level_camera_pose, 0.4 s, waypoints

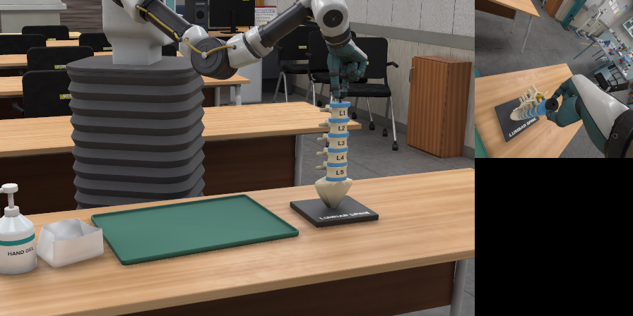R 249 259 1577, 0 100 0, 56 0 83, 13, tips 14 28 124, 15 66 125, 7 45 63, -10 43 56, -22 42 51. Base. Camera 575, 0 26 97, 100 -1 0
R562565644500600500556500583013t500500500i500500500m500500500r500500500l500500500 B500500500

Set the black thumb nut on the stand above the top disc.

R562566644500600499557501582000t501514496i502487496m500499500r501499500l501499501
